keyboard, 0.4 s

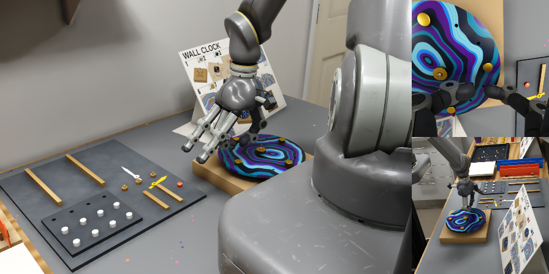R 72 429 817, -6 100 -4, -84 -7 -55, 12, tips 0 -20 158, 30 121 160, 0 16 159, -30 123 158. Base. Camera 529, 0 44 90, 100 1 0

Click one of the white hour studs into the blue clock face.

> a89 f18 s62 e7 thumb 0 0 1 index 0 2 -1 middle 0 1 1 ring 0 2 -2
